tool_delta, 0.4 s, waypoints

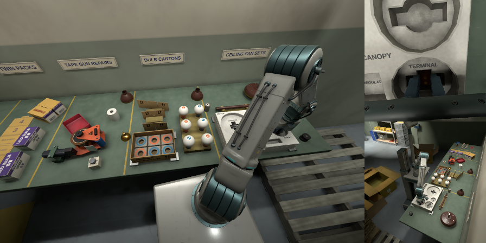R 512 640 428, -1 100 0, 99 1 12, 18. Base. Camera 668, 0 79 62, 100 0 0

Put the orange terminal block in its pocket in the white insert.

R500500500500500500515 B500500500
